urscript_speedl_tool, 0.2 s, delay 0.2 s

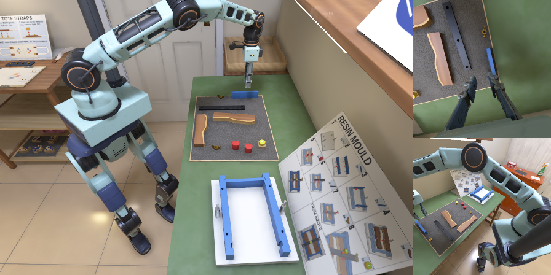R 175 579 977, 0 100 0, 2 0 100, 32. Base. Camera 709, -3 70 72, 100 4 0

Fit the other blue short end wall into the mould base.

speedl(in_tool([0.000, 0.026, 0.087, 0.00, -0.01, 0.02]), a=5)
rq_move(196)
set_base([0.000, 0.000, 0.00])
